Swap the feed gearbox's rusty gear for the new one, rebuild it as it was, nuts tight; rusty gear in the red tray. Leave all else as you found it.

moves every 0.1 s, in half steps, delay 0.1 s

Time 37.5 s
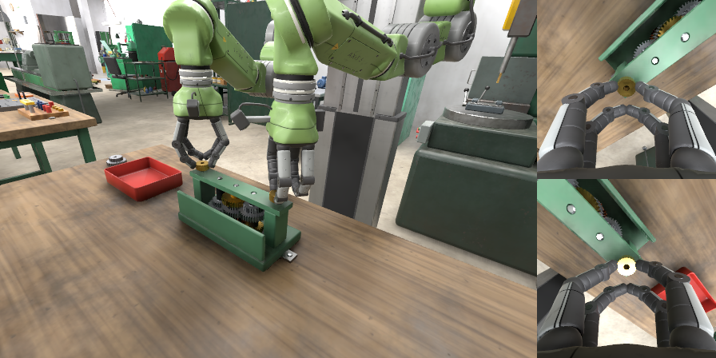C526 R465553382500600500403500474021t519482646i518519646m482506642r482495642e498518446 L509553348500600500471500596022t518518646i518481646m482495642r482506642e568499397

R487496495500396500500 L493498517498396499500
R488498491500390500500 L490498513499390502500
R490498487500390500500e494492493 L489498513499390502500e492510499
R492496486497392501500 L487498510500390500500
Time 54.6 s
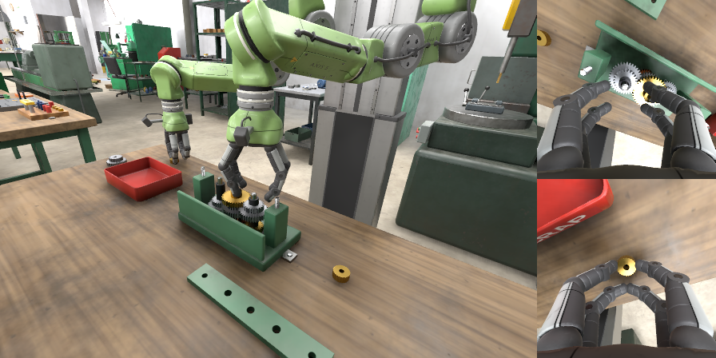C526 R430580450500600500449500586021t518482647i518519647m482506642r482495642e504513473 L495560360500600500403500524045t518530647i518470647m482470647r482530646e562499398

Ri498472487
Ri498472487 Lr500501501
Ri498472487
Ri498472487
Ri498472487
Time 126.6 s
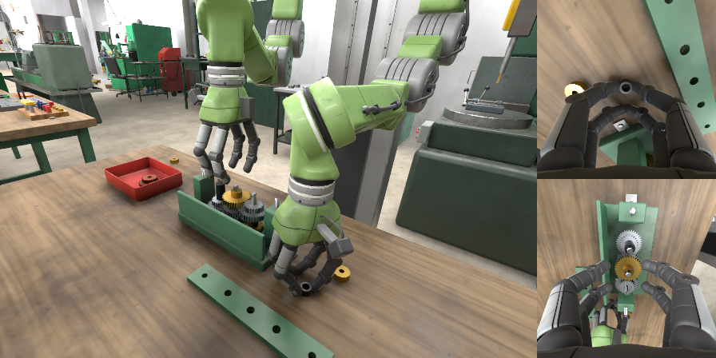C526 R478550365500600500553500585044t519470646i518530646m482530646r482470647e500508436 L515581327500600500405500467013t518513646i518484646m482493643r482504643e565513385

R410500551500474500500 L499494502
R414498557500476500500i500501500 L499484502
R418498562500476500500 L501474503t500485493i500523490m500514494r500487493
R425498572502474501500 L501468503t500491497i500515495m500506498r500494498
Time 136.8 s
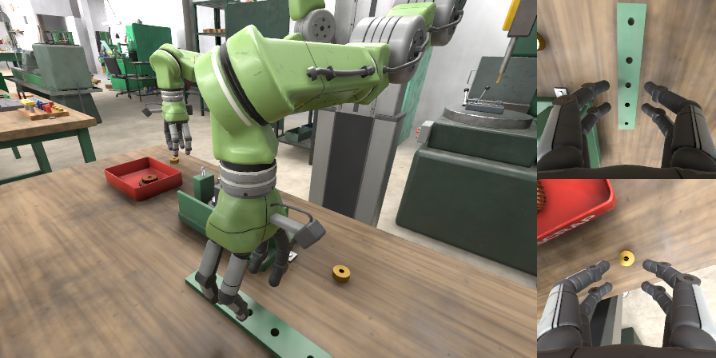C526 R431573451500600500449500586045t518469646i518531646m482530646r482470647e505513473 L495574312500600500438501422048t518532647i518468647m482468647r482532647e547498368

L503546499
L503530503
L503514503
hold
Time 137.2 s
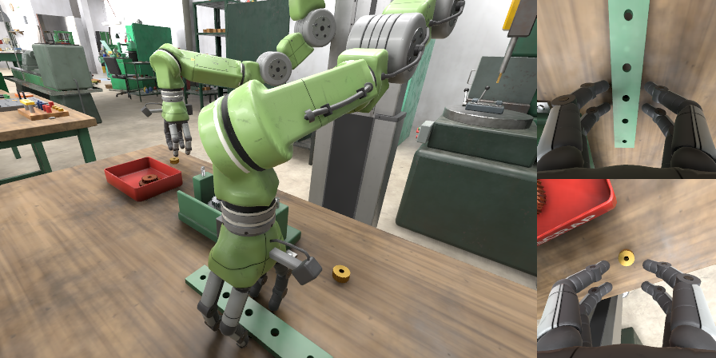C526 R431573451500600500449500586045t518469646i518531646m482530646r482470647e505512473 L495581311500600500438500422049t518532647i518467647m482468647r482532646e546498366

hold
hold
Lt500496500i500504500m500504500r500496500
Lt500490500i500509500m500509500r500491500
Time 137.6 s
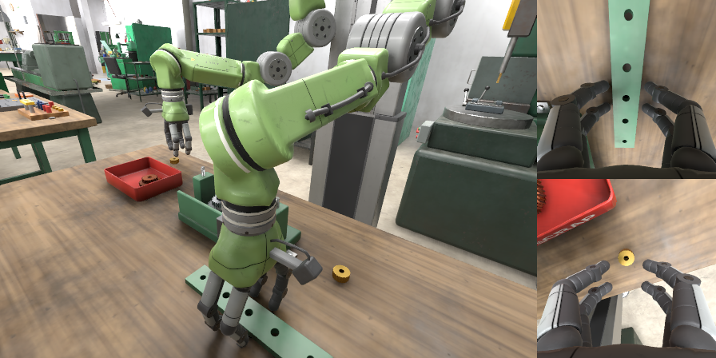C526 R431573451500600500449500586045t518469646i518531646m482530646r482470647e505513473 L495581311500600500438500422048t518531647i518468646m482468646r482532646e546498366

Lt500496499i500506499m500506499r500494499
Lt500489497i500518496m500517496r500483496
Lt500482493i500527490m500527490r500474490
Lt500478492i500531488m500532488r500469488
hold
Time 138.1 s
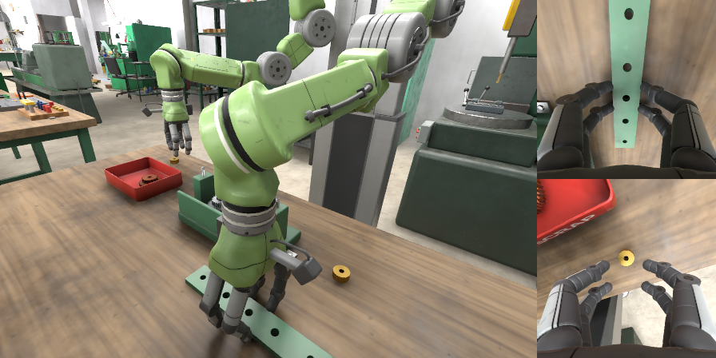C526 R431573451500600500449500586045t518469646i518531646m482530646r482470647e505513473 L495581312500600500438500422034t518525646i518475645m482475645r482525645e546498366

Lr500471488
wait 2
L502498501
L502494501
L502490501
L502480501
L501456503
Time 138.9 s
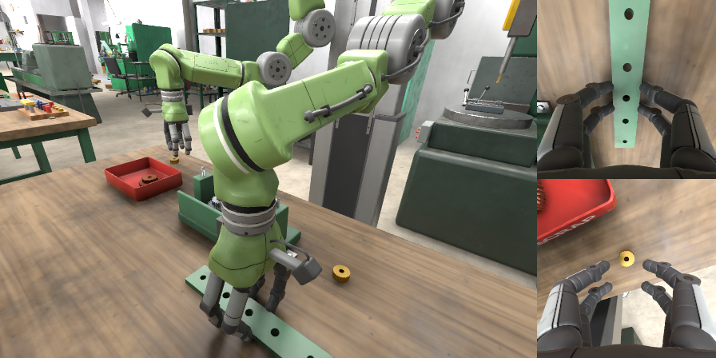C526 R430573451500600500449500586045t518469646i518531646m482530646r482470647e505513473 L495580311500600500438500422034t518525646i518475646m482475646r482525645e546499367

L502432505
L501418513
L498408523
L494414538
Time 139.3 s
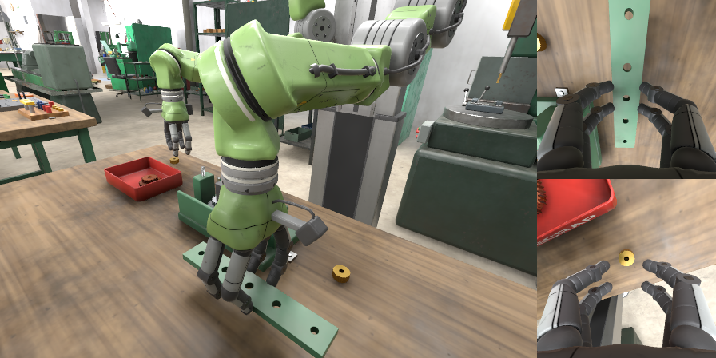C526 R431573451500600500449500586045t518469646i518531646m482530646r482470647e505513473 L495565314500600499438499422034t518525646i518475646m482475646r482525645e549499371

L492426555
L488442570
L487454578
L486466585
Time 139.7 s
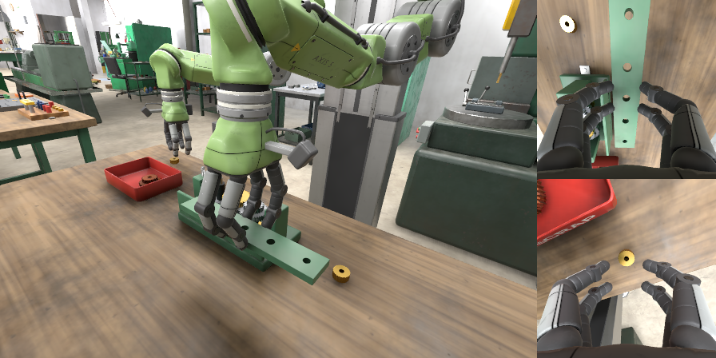C526 R431573451500600500449500586045t518469646i518531646m482530646r482470647e505513473 L492552328500600499438499422034t518525646i518475646m482475646r482525645e550501379

L486476587
L485484589
L485488589
L485492589
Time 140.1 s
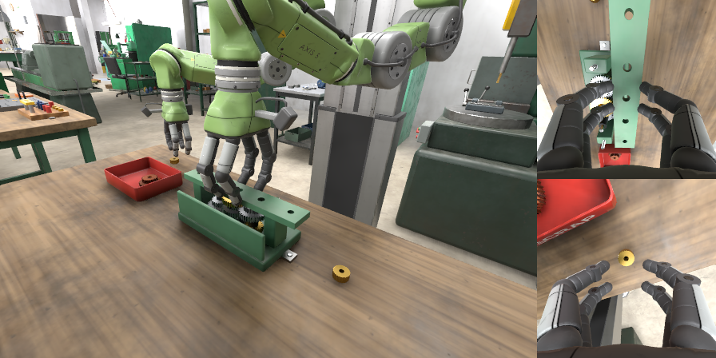C526 R431573451500600500449500586045t518469646i518531646m482530646r482470647e505513473 L489549347500600499438499422034t518525646i518475646m482475646r482525645e552503389

L486496585
L491502567
L495506545
L500504522
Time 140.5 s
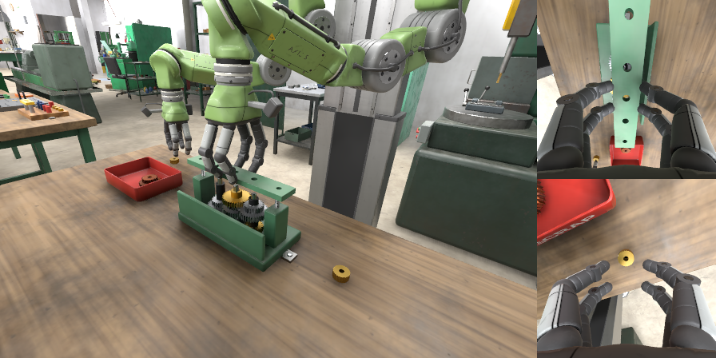C526 R431573451500600500449500586045t518469646i518531646m482530646r482470647e505513473 L486551362500600499438499422034t518525646i518475646m482475646r482525645e553506396

L502498507
hold
hold
hold
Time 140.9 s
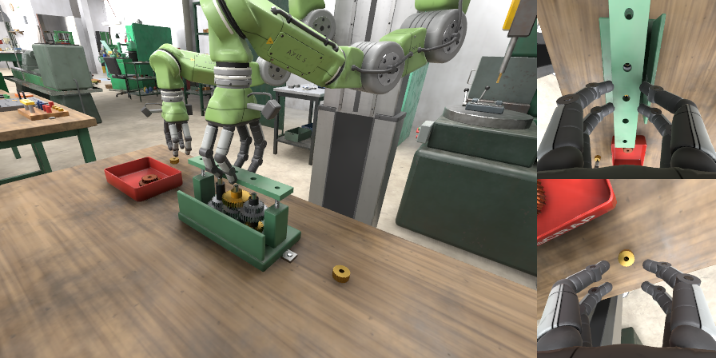C526 R431573451500600500449500586045t518469646i518531646m482530646r482470647e505513473 L486551362500600500438500422034t518525646i518475646m482475646r482525645e553506396

L503498499500502500500
L503500499
L504502500
L504504500
L504506501
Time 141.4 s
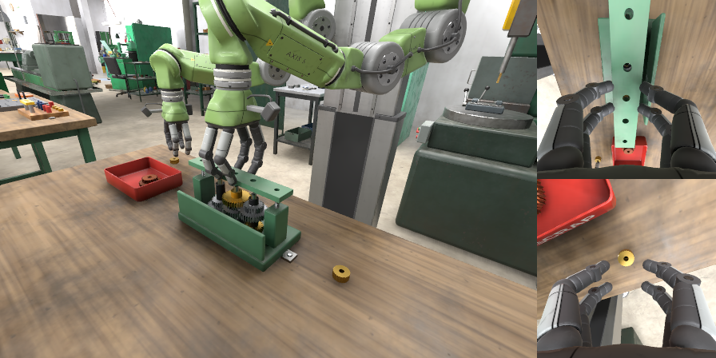C526 R431573451500600500449500586045t518469646i518531646m482530646r482470647e505513473 L486552362500600500437500422034t518525646i518475646m482475646r482525645e553507396

L502504501
L502502501
L502504501
L502504501
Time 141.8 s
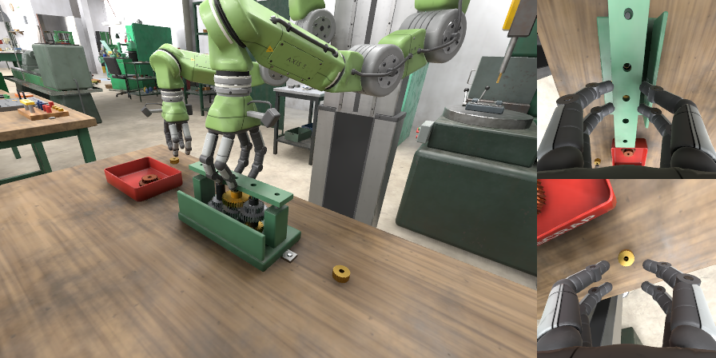C526 R431573451500600500449500586045t518469646i518531646m482530646r482470647e505513473 L486554362500600500437500422034t518525646i518475646m482475646r482525645e553508396

L502504501
L504504501
L504504501
L502506501
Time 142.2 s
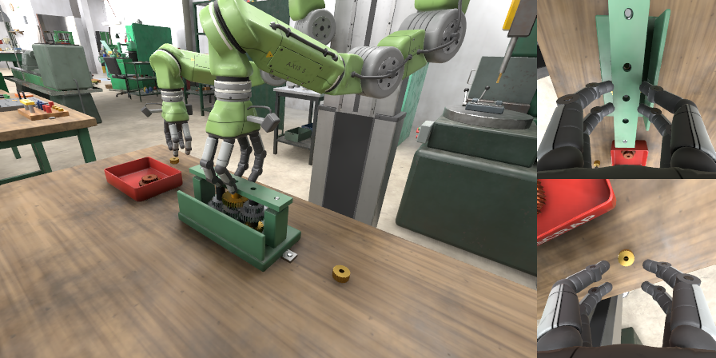C526 R431573451500600500449500586045t518469646i518531646m482530646r482470647e505513473 L486557362500600500437500422034t518525646i518475646m482475646r482525645e554509397

L502504501
hold
hold
hold
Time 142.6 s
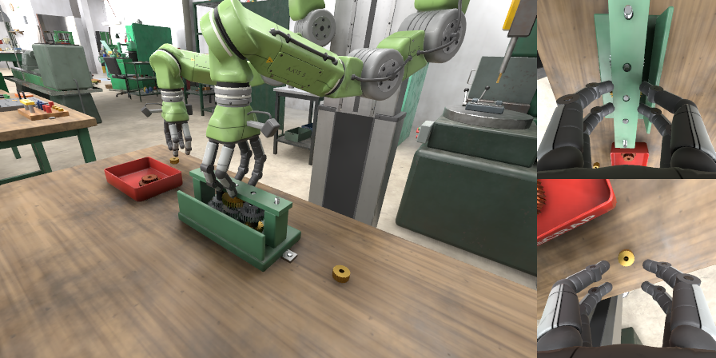C526 R431573451500600500449500586045t518469646i518531646m482530646r482470647e505513473 L486558362500600500437500422034t518525646i518475646m482475646r482525645e554509397

L502498501t500489497i500516496m500516495r500485496
Lt500499500i500501500m500501500r500499500
L504494501t500501500i500499500m500499500r500501500
L504492500500498500500t500501500i500499500m500499500r500501500
L504476500500492500500t500501500i500499500m500499500r500501500
L508462497500484500500t500502500i500498500m500499500r500502500
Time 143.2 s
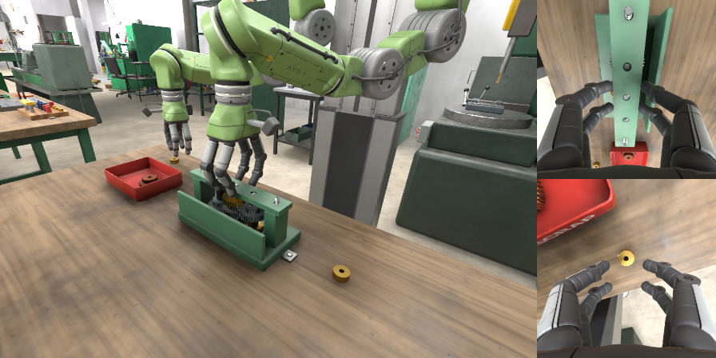C526 R431573451500600500449500586045t518469646i518531646m482530646r482470647e505513473 L486557362500600500438500421038t518527646i518473646m482473646r482527646e553508396

L529466481500464500500m500498500
L551476462500446500500t500502500i500498500m500498500r500503500
L570488448501436498500t500502500m500498500
L577496440501436498500i500499500
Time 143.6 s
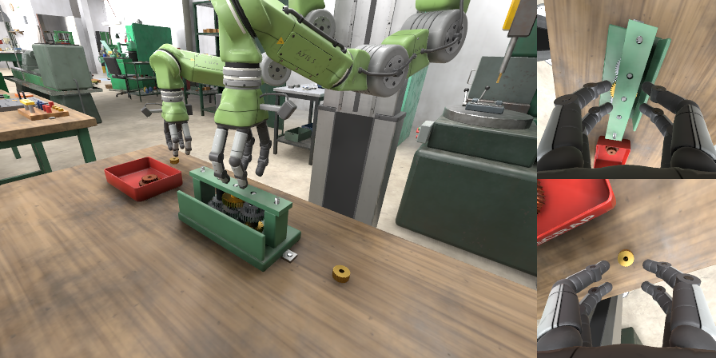C526 R431573451500600500449500586045t518469646i518531646m482530646r482470647e505513473 L493550356500600500466500406042t518529646i518471646m482471646r482529646e558508394

L580500437500436500500
L580500437500436500500
L582502438501436498500
L579506441501436498500
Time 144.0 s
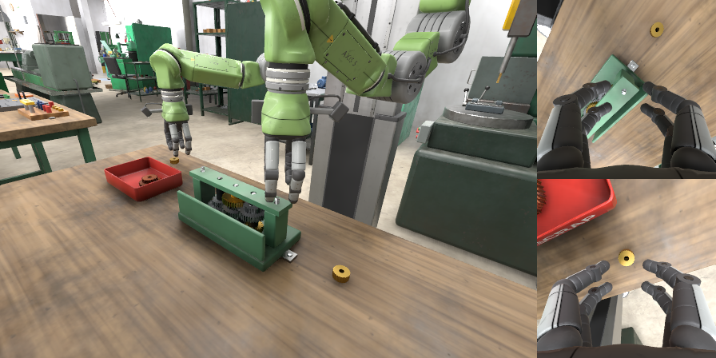C526 R431573451500600500449500586045t518469646i518531646m482530646r482470647e505513473 L510550342499600500515500401044t518530646i518470646m482470646r482530646e566511391

L576518444501436498500
L568534447498436499500
L556554455498436499500
L543568467500438500500
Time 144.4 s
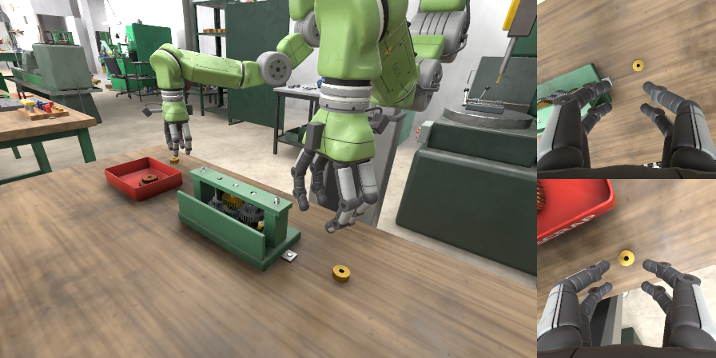C526 R431573451500600500449500586045t518469646i518531646m482530646r482470647e505513473 L526556330500600500560500420044t518530646i518470646m482470646r482530646e571517388

L529572481501436498500
L514566491499436497500
L507546498498436499500
L504522501497440501500
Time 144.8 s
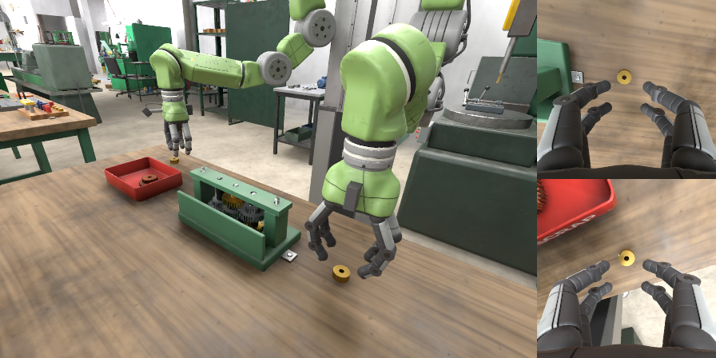C526 R431573451500600500449500586045t518469646i518531646m482530646r482470647e505513473 L531571326501600501590500457044t518530646i518470646m482470646r482530646e573522389

L501506503497462501500
L501502503
hold
hold
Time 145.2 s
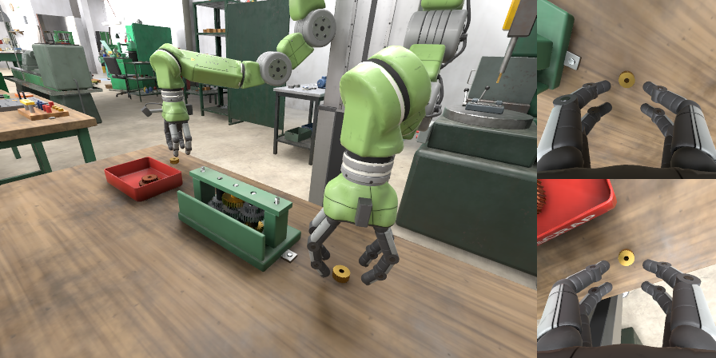C526 R431573451500600500449500586045t518469646i518531646m482530646r482470647e505513473 L531573326500600500598500479044t518530646i518470646m482470646r482530646e574523389

R500518500t500502500i500498500m500498500r500503500 L500518500t500498500i500502500m500502500r500498500
R500536500t500505500i500496500m500496500r500504500 L502534501i500503500m500503500r500497500
R502536501t500504500r500504500 L501534503t500491498i500514497m500514497r500487497
R502524501i500497500m500497500r500504500 L501524503t500497500i500502500m500503500r500497500
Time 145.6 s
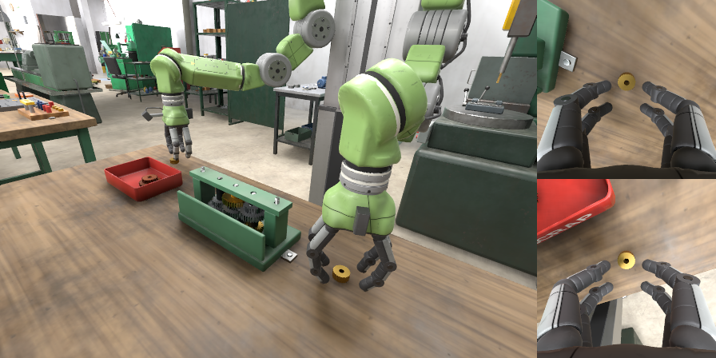C526 R431578451500600500449500586039t518473646i518528646m482528646r482472647e504514473 L531578326500600500598500479040t518528646i518472646m482472646r482528646e574524390

R502512501t500508498i500489498m500488497r500512497 L501512503t500492499i500510498m500511498r500490498
Rt500502500i500499500m500498500r500502500 Lt500502502i500496502m500496502r500504502
Rt500498501i500501501m500502501r500497501 L502498501t500503501
Rt500496501 Li500494502
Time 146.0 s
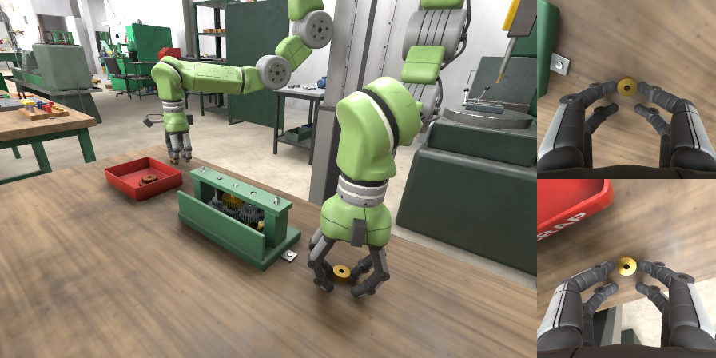C526 R430580451500600500449500586030t518477646i518523645m482522646r482479646e504515473 L531580326500600500598500479030t518524646i518478646m482479646r482522646e574525390

Rt500502501i500499501m500498501r500502501 Lt500497500i500502500m500503500r500498500
Rt500509500i500492500m500491500r500505500 Lt500490500i500506500m500506500r500491500
Rt500508500i500490500m500495500r500506500 Lt500489500r500489500
Rt500506500i500495500m500494500r500506500 Lt500498500i500506500m500505500r500495500
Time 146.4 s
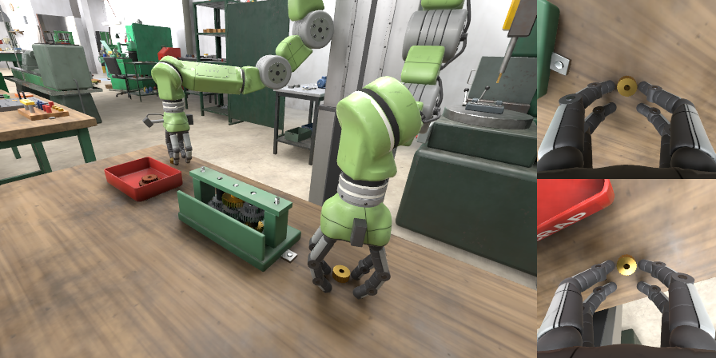C526 R431580451500600500449500586025t518480647i518521647m482520647r482479647e504515473 L531580326500600500598500479026t518520647i518478647m482480647r482520647e574525390

Rt500500499i500500499m500496500r500506500 Lt500499499i500502499m500503500
Rt500506498i500492497m500494498r500506498 Lt500492497i500513496m500510497r500492497
Rt500513495i500481493m500485494r500514494 Lt500483494i500521492m500518492r500482492
Rt500520492i500472488m500478489r500521489 Lt500479491i500527488m500523488r500476488
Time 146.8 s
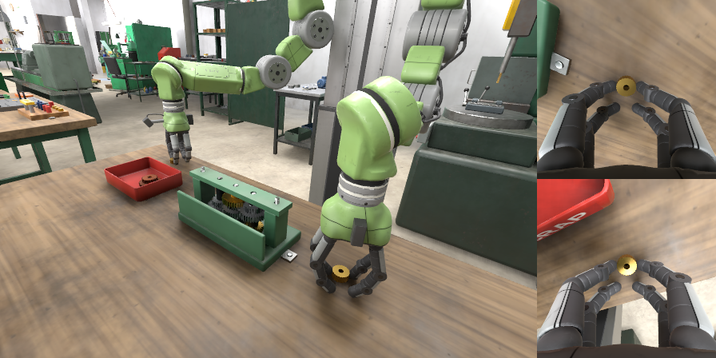C526 R431580451500600500449500586024t518481647i518521647m482514646r482486646e504515473 L531580326500600500598500479023t518518647i518479647m482487645r482512645e574525390

Rt500520491i500471487m500481490r500518490 Li500527488m500516492r500484492
R502496501t500521491i500471487m500486493r500514493 L502496501t500480491i500529487r500486493
R502488501r500513494 L502490501r500487494
R502464501500498500500 L502468501
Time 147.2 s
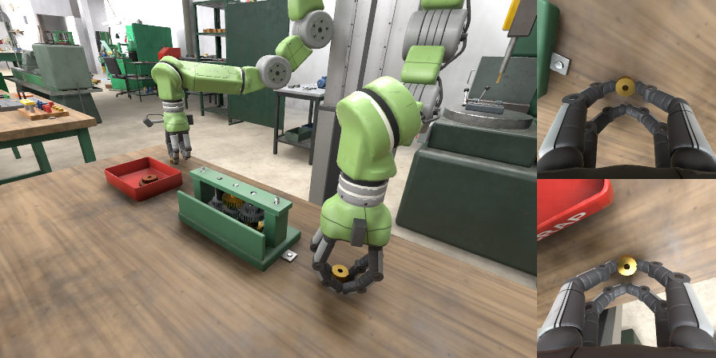C526 R431580451500600500449500586022t518482647i518520647m482505642r482494642e504515473 L531580326500600500598500479022t518517646i518479647m482494642r482505642e574525390

R502438501500494500500 L502446501500494500500
R499422491500484500500 L499428504500462500500
R496416477500472500500 L495420509500430500500
R490422453500466500500 L485424516503414499500
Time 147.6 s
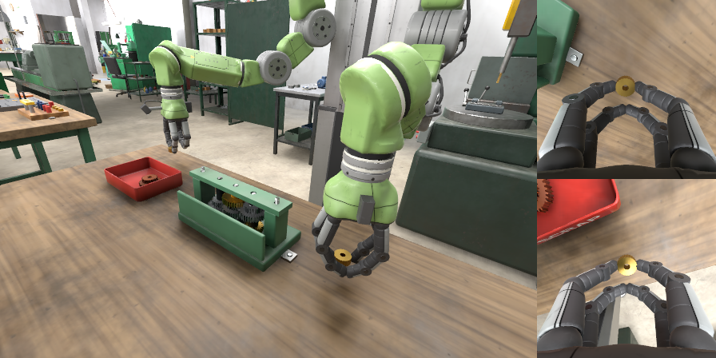C526 R430566449500600500441500581021t518482647i518520647m482505642r482494642e503509473 L531567327500600499600500498022t518517646i518479647m482494642r482505642e573522389

R489432434500464500500 L478430524503410499500
R490446415501464498500 L467442534500412500500
R495460403501464498500 L460454542500412500500
R504470396498466499500 L453464548502412501500
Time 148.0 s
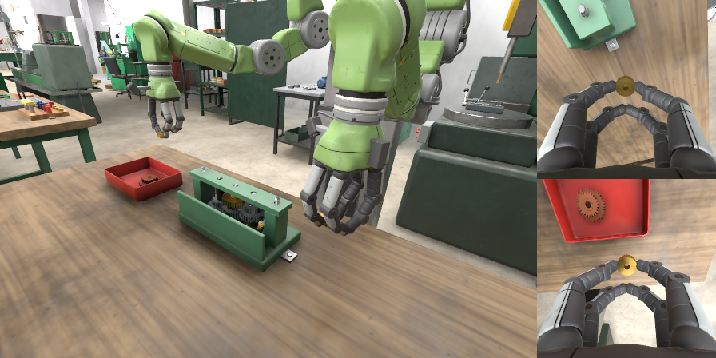C526 R428553433500600501421500562021t518482647i518520647m482505642r482494642e495502466 L525554333500600499579501561022t518517646i518479647m482494642r482505642e570518389

R513478394497466501500 L449474555502412501500
R526486394497464501500e482476457 L448484557500412500500
R537492399498464499500 L454494553500414500500
R552494404498466499500 L467504536502412501500
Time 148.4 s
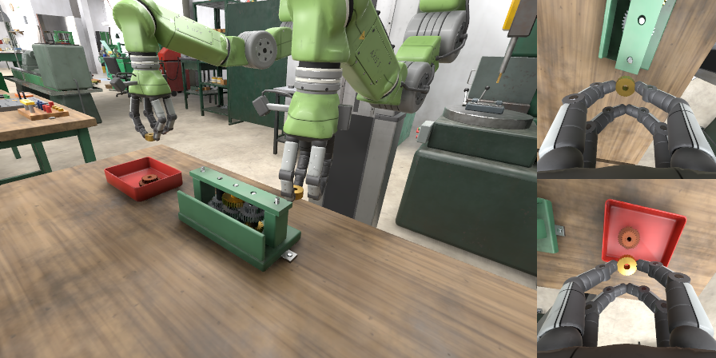C526 R432549409500600501408500538021t518482647i518520647m482505642r482494642e490498456 L513549344501600499525500597022t518517646i518479647m482494642r482505642e566514393

R564498411497466501500 L481510521502418501500
R578500421497466501500 L495506509501450503500
R589498432498464499500 L503500503499482502500
R598498448498464499500 L504498501
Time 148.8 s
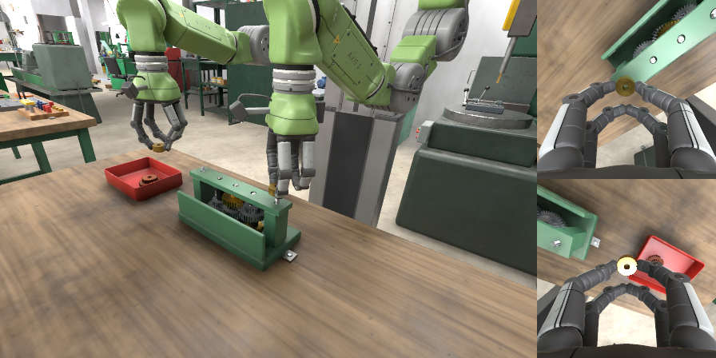C526 R446549390500600501401500513021t518482647i518520647m482505642r482494642e495497450 L509551348500600500478500597022t518517646i518479647m482494642r482505642e565516394

R597500460498466499500
R576506476498466499500
R548510487498468499500
R523508496499480497500
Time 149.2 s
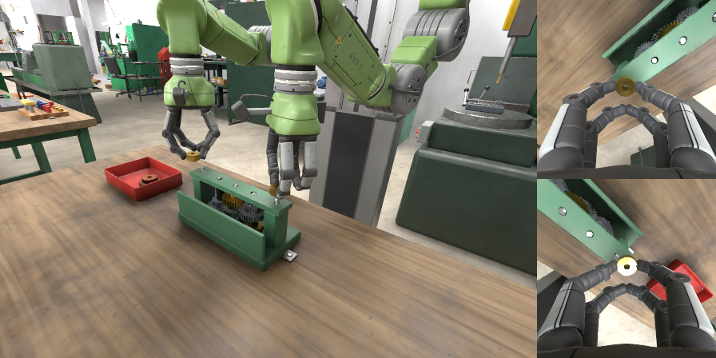C526 R464550382499600500401499486021t518482647i518520647m482505642r482494642e501496450 L509550348500600500477500597022t518517646i518479647m482494642r482505642e565516394

hold
hold
hold
hold
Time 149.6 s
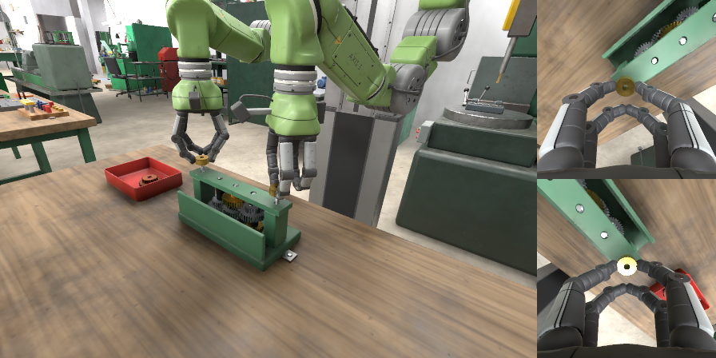C526 R466550382500600500402500480021t518482647i518520647m482505642r482494642e501494451 L509551348500600500477500597022t518517646i518479647m482494642r482505642e565516394

hold
R501498503
R499498504
hold
hold
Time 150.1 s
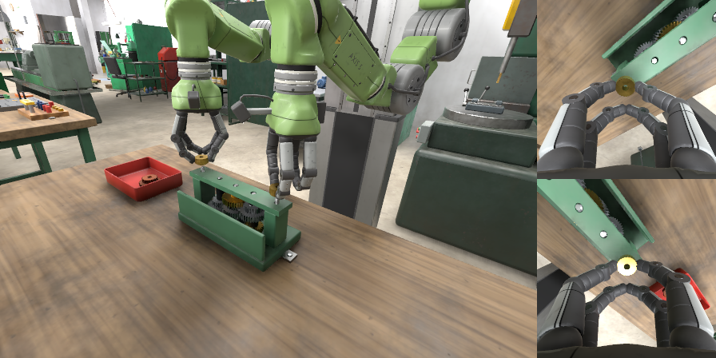C526 R465550382500600500402500481021t518482647i518520647m482505642r482494642e501494451 L509551348500600500477500597022t518517646i518479647m482494642r482505642e565516394

hold
R503504503 L502502505
R503508503 L502506507
R503508503 L500508504
R501508503 L502508501
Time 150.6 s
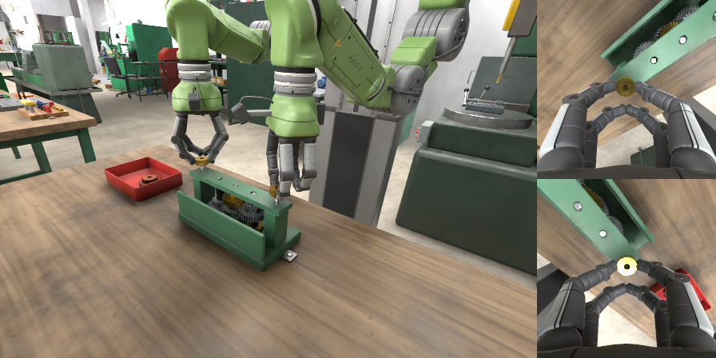C526 R466552382501600500402500481021t518482647i518520647m482505642r482494642e501495451 L509552349500600500477500597022t518517646i518479647m482494642r482505642e565517394

R501510503 L502508501
R502508501501502503500 L502506501500502500500
R504504501501514503500 L503502499500516500500
R506500502500534500500 L501500496500534500500
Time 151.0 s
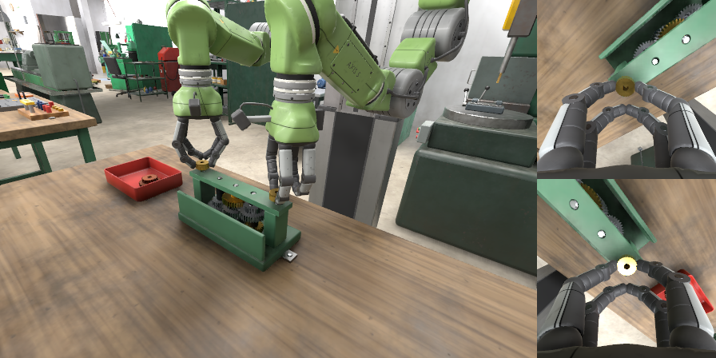C526 R466554382500600500402500483021t518482647i518520646m482505642r482494642e501496451 L509554348500600500480500598022t518517646i518479647m482494642r482505642e565518394

R510500502500568500500 L501500492500566500500
R515500499500598500500 L501500487500596500500
R517500496500608500500 L498500484500610500500
R514500492500610500500 L495500485500612500500
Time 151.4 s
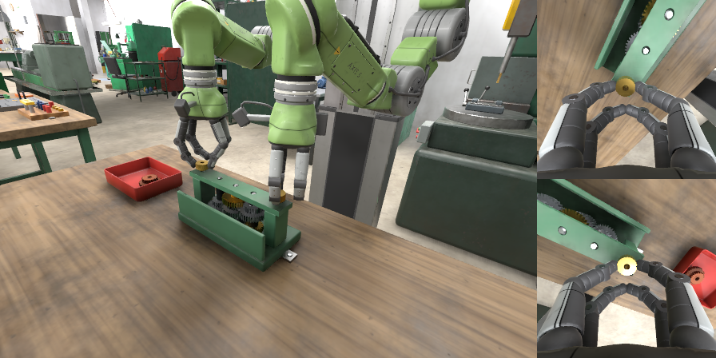C526 R468554382500600500408500539021t518482647i518520646m482505642r482494642e502499451 L509554346500600500536500593022t518517646i518480647m482494642r482505642e565515393

R513500490500612500500 L492500488500610500500
R510500487500612500500 L489500489500610500500
R506500485500612500500 L486498492500612500500
R503500486499612502500 L484498496499612502500
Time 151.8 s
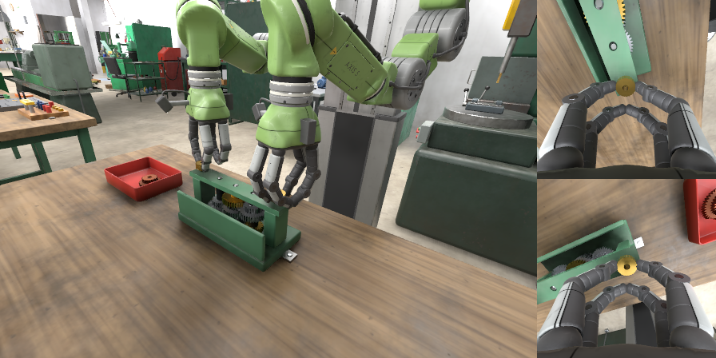C526 R471554379500600500468500595021t518482647i518520646m482505642r482494642e501503448 L507554343500600500594500535022t518517646i518480647m482494642r482505642e563511391

R499500485499612502500 L483500500499610502500
R495500485498610499500 L484498502500610500500
R492500488498610499500 L484498507500610500500
R489500489500612500500 L486500509500610500500
